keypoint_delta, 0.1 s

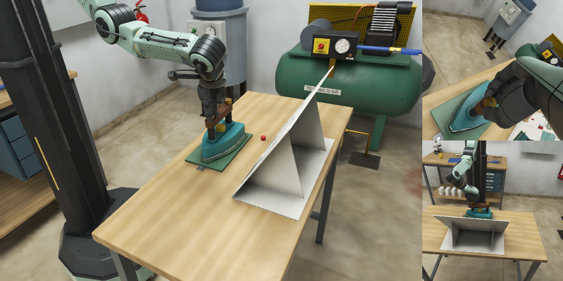R -35 452 864, 0 100 0, 6 0 100, 15, tips 20 38 148, 31 72 149, 8 72 148, -13 49 75. Base. Camera 1433, -4 54 84, 100 7 0

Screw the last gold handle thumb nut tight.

R499499501496500515506500483t502525491i497487496m499490497r500500497 B500500500
